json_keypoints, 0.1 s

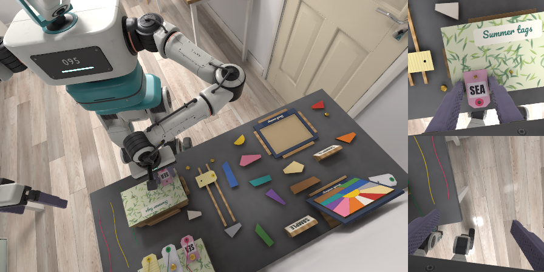R 509 -171 977, 0 0 -100, 0 -100 0, 128. L 437 200 893, -1 0 -100, 32 -95 0, 46. Base. Camera 676 377 1598, -48 -3 -88, 11 99 -9
{"right": {"points": [508.5, -170.8, 1097.4, 508.6, -96.8, 977.4, 508.5, -244.8, 977.4]}, "left": {"points": [437.5, 200.1, 1013.0, 447.1, 168.6, 893.0, 426.2, 231.1, 893.0]}, "base": [0.0, 0.0, 0.000]}

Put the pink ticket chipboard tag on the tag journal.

{"right": {"points": [509.1, -170.7, 1097.3, 509.1, -96.7, 977.4, 509.1, -244.7, 977.3]}, "left": {"points": [437.6, 200.0, 1010.0, 448.5, 164.6, 890.0, 425.0, 235.0, 890.0]}}
